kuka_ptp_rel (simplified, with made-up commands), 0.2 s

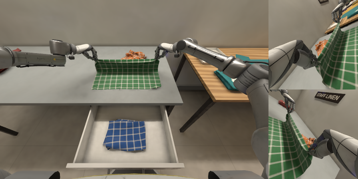R joints 65 52 -58 80 96 -32 -19, 826 -175 944, 26 30 -92, 60 69 40, 0, tips 17 44 135, 26 54 136, 6 54 135, -11 52 131. L joints 84 63 -113 72 27 25 71, 814 295 943, 29 -28 -91, -64 65 -41, 0, tips 17 -41 136, 25 -56 136, 6 -55 136, -11 -52 131. Torso joints 667. Base. Head 0 49. Camera 135 1 1363, 66 0 -75, 0 -100 0

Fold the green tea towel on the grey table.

R: PTP_REL {A1 0.34, A2 2.65, A3 -1.58, A4 4.70, A5 0.21, A6 -1.29, A7 1.25}
R: GRIP(0.3)
L: PTP_REL {A1 1.93, A2 2.52, A3 -2.29, A4 4.08, A5 -2.56, A6 0.50, A7 1.03}
